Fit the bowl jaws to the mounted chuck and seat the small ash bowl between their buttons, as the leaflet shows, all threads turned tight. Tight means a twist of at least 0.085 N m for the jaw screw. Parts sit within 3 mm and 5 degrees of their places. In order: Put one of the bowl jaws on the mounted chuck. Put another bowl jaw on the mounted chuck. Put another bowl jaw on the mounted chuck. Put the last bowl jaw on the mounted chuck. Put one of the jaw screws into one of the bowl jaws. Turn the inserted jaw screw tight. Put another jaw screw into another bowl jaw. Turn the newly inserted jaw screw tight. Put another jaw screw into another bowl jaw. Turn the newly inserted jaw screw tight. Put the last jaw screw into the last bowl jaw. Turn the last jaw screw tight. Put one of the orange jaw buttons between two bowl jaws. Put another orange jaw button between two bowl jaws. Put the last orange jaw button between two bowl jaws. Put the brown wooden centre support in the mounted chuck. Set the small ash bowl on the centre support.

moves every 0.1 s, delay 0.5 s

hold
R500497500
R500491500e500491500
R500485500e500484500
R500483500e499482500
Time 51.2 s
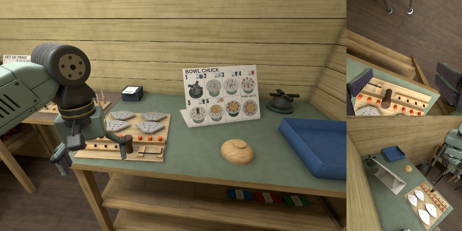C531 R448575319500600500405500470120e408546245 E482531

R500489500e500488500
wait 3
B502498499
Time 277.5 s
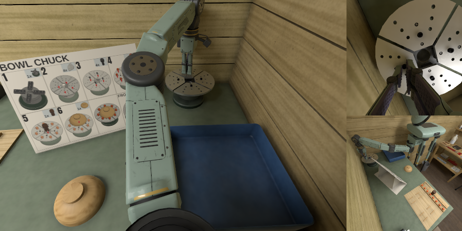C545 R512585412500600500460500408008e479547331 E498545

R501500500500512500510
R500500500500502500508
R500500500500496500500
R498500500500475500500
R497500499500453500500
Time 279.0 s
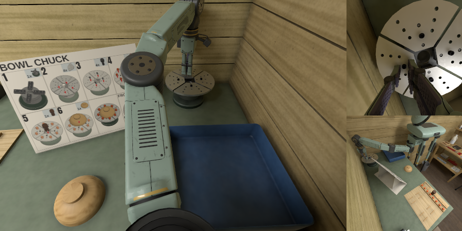C545 R512585412500600500487500401016e479547331 E498545

hold
hold
R500499500500500500484
R500499501500505500500
R499500502500525500500
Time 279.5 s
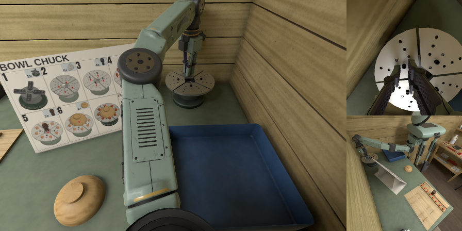C545 R513585411500600500566500425016e478545330 E498545

R499501502500546500500
R499501503500556500500
R499501503500560500500
R500501503500560500500
R501500503500560500500
R502500503501560500500
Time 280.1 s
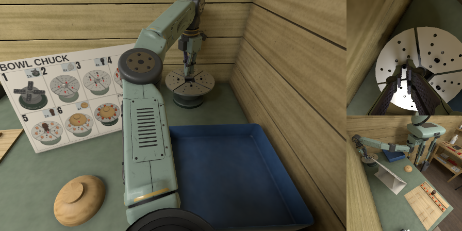C545 R512585411500600500554500416009e478545330 E498545

R502500503501559500500
R502500502500559500500
R502500502500555500500
R502500501500535500500
R501500501500512500510
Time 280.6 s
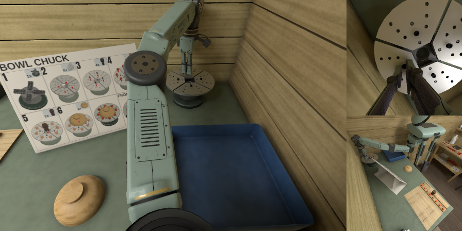C545 R512585412500600499451499413008e481547331 E498545

R500500501500502500508
R500500501501496500500
R499500499501475500500
R497500499500453500500
R497500498500443500500
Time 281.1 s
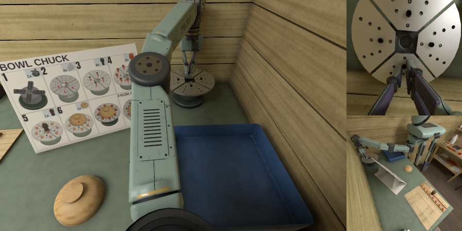C545 R514585413500600499400500490008e483548332 E498545

R498500498500442500500
R498500497500440500500
R499500497500441499500
R499500497500440500500
R500500497500440500500
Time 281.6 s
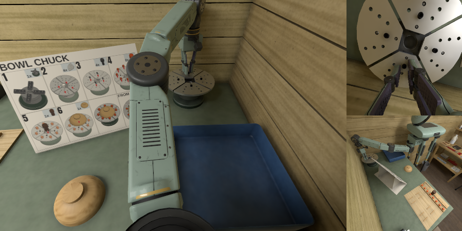C545 R513585413500600500410500457016e482548332 E498545

R501500497500440500500
R501500498500445500500
R500500499500465500500
R500500499
hold
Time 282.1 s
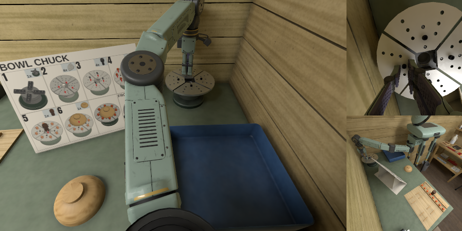C545 R512585412500600500496500400016e479547331 E498545

R500500500500500500500
hold
R501500500500500500484
hold
R500500500500505500500
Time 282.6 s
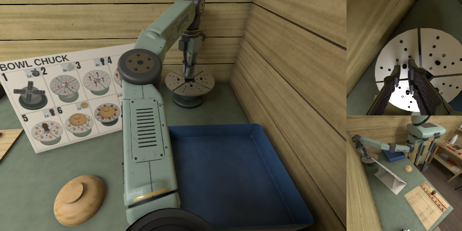C545 R512585411500600500566500425016e478545330 E498545

R499500501500525500500
R499500502500546500500
R499500503500556500500
R500500503500558500500
R500500503500559500500
R501500503500560500500
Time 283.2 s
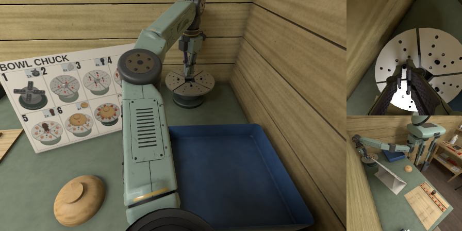C545 R512585411500600500553500415008e478546330 E498545

R502500503500560500500
R502500503500559500500
R503500502500559499500
R503500502500556499500
R502500501501534500500
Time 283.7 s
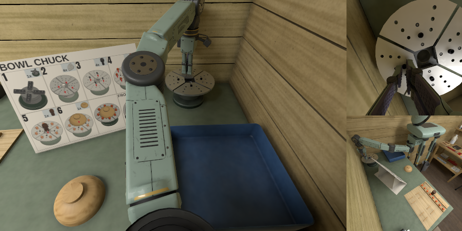C545 R512585412500600500460500408008e480547331 E498545

R501500501501514500510
R500500501500502500508
R500500500500495500500
R499500499500475500500
R497500499500453500500
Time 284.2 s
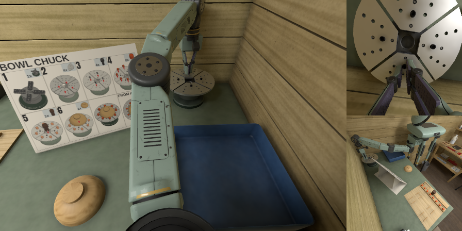C545 R514585413500600499401500487008e483548332 E498545

R497500499500442500500
R498500498500440500500
R498500497500441500500
R498500497500444500500
R499501498500456500500
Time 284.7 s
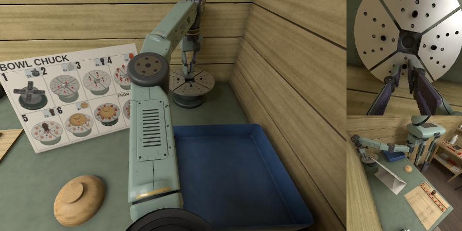C545 R513585413500600500405500468016e482548332 E498545

R500501499500471500500
R501500499500480500500
R500499499500481500500
R500500499500481500500
R500500499500478500500
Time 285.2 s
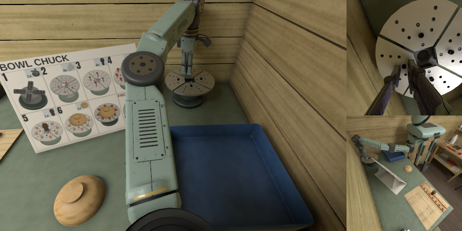C545 R512585412500600500482500402016e479547331 E498545

R501500498500464500500
R501500498500453500500
R500500498500467500500
R500500499500488500500
hold
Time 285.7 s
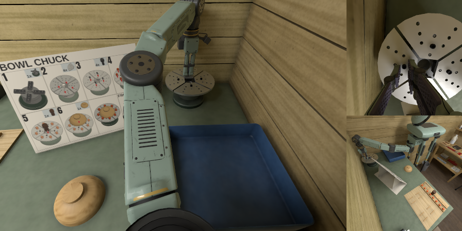C545 R512586411500600500522500402016e478547331 E498545

hold
R500500500500500500484
R499500501500505500500
R499500502500525500500
R499500502500546500500
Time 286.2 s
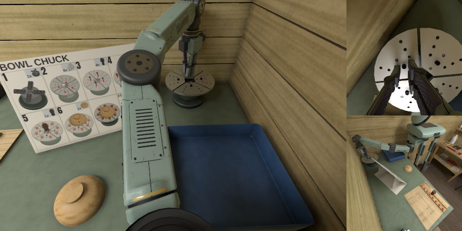C545 R513586411500600500566500425016e477546330 E498545

R499500503500556500500
R500500503500559500500
R500500503500560500500
R501500503500559500500
R502500503500559499500
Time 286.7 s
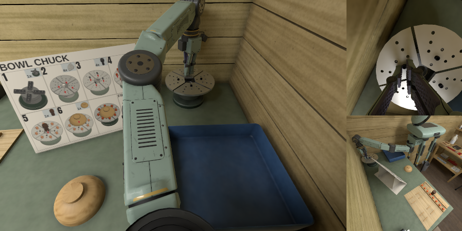C545 R512585411500600500546500411008e478546331 E498545

R502500503500559499500
R503500502501559500500
R503500501501556500500
R502500501500535500500
R501500501500514500510
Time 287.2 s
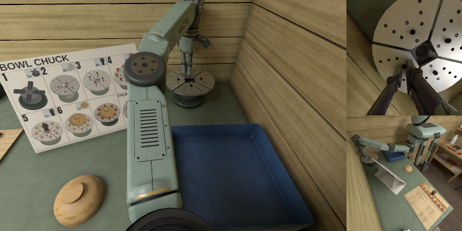C545 R513585413500600500441500419008e480548331 E498545

R500500501500502500508
R500500500500495500500
R499500500500475500500
R497500499500453500500
R496500498500443500500
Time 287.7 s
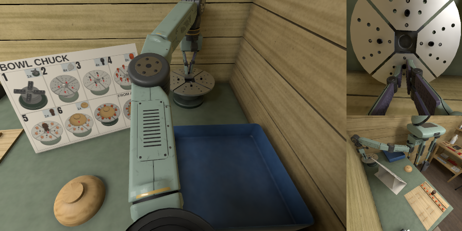C545 R514585413500600499400500492008e483549332 E498545

R497500498500441500500
R499500498500441500500
R499500497500441500500
R499500497500442500500
R500500497500441500500e496494497
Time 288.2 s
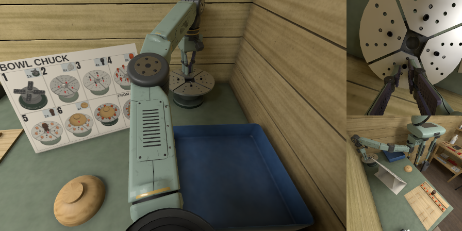C545 R513586413500600500415500448016e482548332 E498545

R501501497500442500500
R501500497500445500500
R501500498499465500500
R500500499500487500500
R500500500
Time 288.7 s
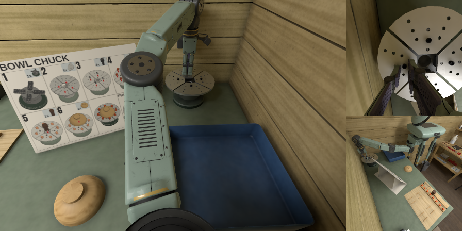C545 R512585412500600500508500400016e479547331 E498545

hold
hold
hold
R500500500499501500484
R500500500499505500500
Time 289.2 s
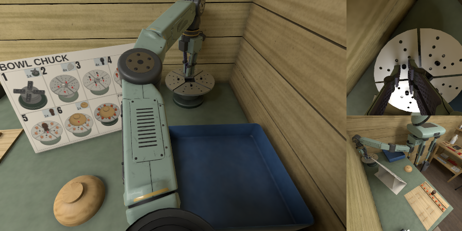C545 R513585411500600500567500425016e478545330 E498545

R499501501500525500500
R499501502501546499500
R499501503500556499500
R500501503500559500500
R500500503500559500500
R501500503500560500500
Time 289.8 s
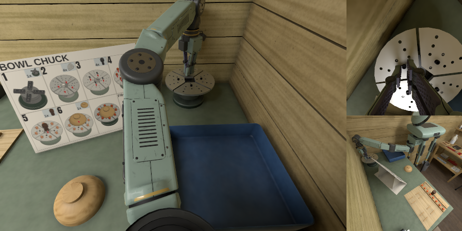C545 R513585411500600500560500420009e478545330 E498545

R502500503501558500500
R502500503501560500500
R503500502500560500500
R503500501500554500500
R502500501501534499500
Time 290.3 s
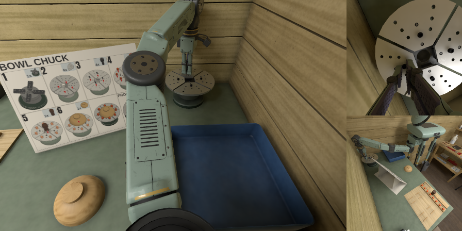C545 R512585412501600499461499408008e480547331 E498545

R501500501501513499510
R500500501500502500508
R500501500500496500500
R499500499500475500500
R497500499500453500500
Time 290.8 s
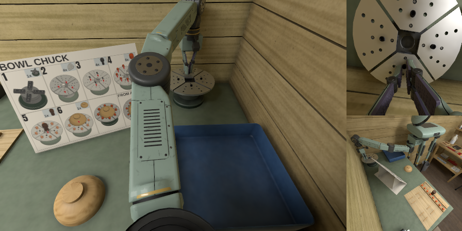C545 R514585413500600499401500487008e483548332 E498545

R497500499500442500500
R498500498500440500500
R498500497499441500500
R498500497499442500500
R499500497500442500500
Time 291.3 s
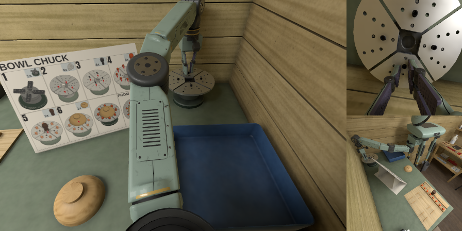C545 R513585413500600500405500468016e482548332 E498545

R500500497500441500500
R501500497500440500500
R501500498500445500500
R501500499500465500500
R500500499499488500500
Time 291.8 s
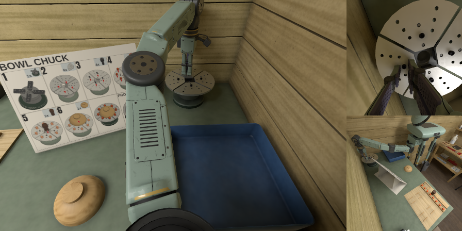C545 R512585412500600500485500401016e480547331 E498545

hold
R500500500500500500500
hold
hold
R500500500500501500484
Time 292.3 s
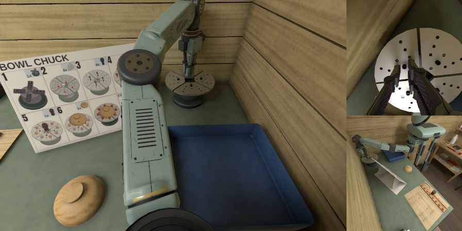C545 R513585411500600500566500425016e477546330 E498545

R500500500500505500500
R500500501500524500500
R499500502500546500500
R499500503500558500500
R500500503500559500500
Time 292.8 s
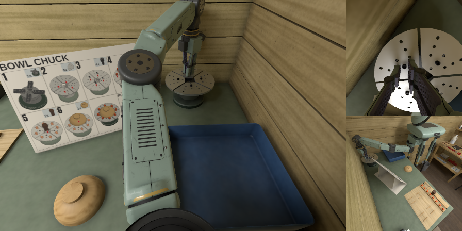C545 R513585411500600500566500425016e478546330 E498545

R501500503501558500500
R501500503501559500500
R502500503500559500500
R502500502500560500500
R503500502500558499500
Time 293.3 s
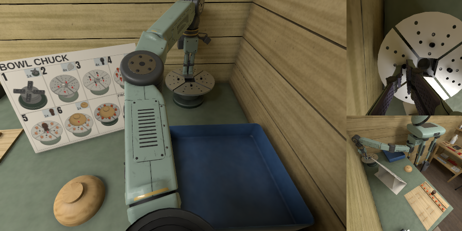C545 R512585412500600499503499400008e479547331 E498545

R503500501500556499500
R502500501500535500500
R501500500500514500510
R500500500500502500508
R500500500500495500500
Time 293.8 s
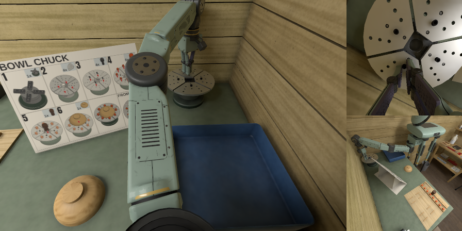C545 R513585413500600500412500452008e481548332 E498545

R499501500500475500500
R498500499500453500500
R497500499500443500500
R497500498500442500500
R498500497500441500500
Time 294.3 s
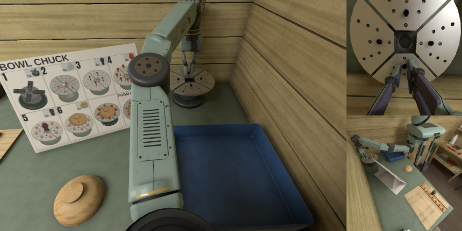C545 R514585413500600500400500492016e483548332 E498545

R498500497500442500500
R499500497500441500500
R500500497499440500500
R501500497499441500500
R501500498500445500500
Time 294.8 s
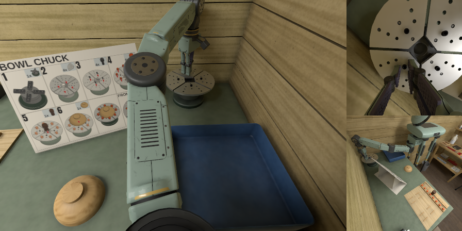C545 R513586413500600500445500416016e480548332 E498545

R501500499500466500500
R500500499500487500500
hold
hold
R500499500500501500484
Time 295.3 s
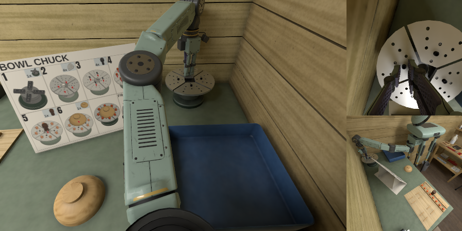C545 R513586411500600500549500413016e478547331 E498545

R500500500500505500500
R499500501500525500500
R499500502500546500500
R499500503500557500500
R500500503500559500500
